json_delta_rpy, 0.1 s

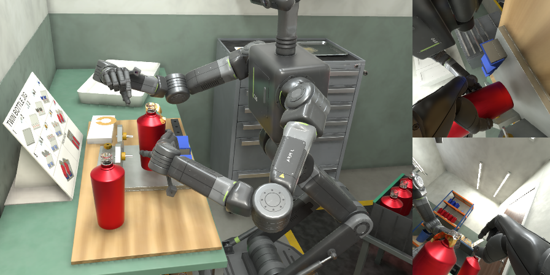R 516 24 287, -20 84 -50, -11 48 87, 8, tips 15 31 125, 16 63 126, 6 44 75, -10 40 66, -21 39 60. L 447 59 124, 51 -79 -34, 84 54 2, 71, tips 15 -9 125, 21 -94 126, 4 -95 125, -12 -95 122, -28 -102 104. Base. Camera 554 1194 762, -21 -86 -46, -98 21 5

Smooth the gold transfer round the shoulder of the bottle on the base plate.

{"right": {"position": {"x": -2.0, "y": -3.5, "z": -3.2}}, "left": {"position": {"x": -0.7, "y": 0.3, "z": -6.3}, "grip": 0.58}}
